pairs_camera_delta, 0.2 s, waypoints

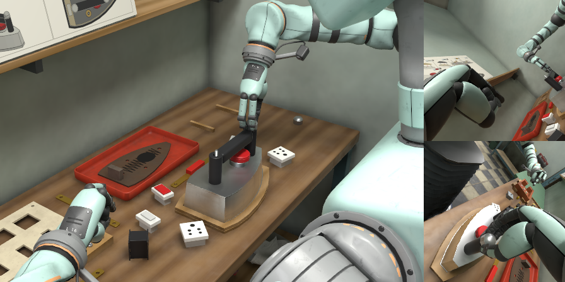R 78 -37 1124, -2 87 48, -41 43 -80, 16, tips 13 25 104, 20 53 105, 5 54 105. L -146 95 815, 17 6 98, -14 99 -4, 0, tips 18 -37 67, 15 -39 104, 5 -37 62. Base. Camera 650, 3 -87 -49

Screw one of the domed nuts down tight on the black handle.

R: position x=+0 y=-2 z=-1 rotation rx=+0.2 ry=-7.4 rz=-4.2 grip=-2 thumb thumb_x=+0 thumb_y=-1 thumb_z=+0 index index_x=+1 index_y=+0 index_z=+0 middle middle_x=-1 middle_y=+0 middle_z=+0 | L: position x=+0 y=+0 z=+0 thumb thumb_x=+0 thumb_y=+0 thumb_z=+0 index index_x=+0 index_y=-1 index_z=+1 middle middle_x=+0 middle_y=+0 middle_z=+0 | base forward=+0 left=+0 turn_left=+0.0
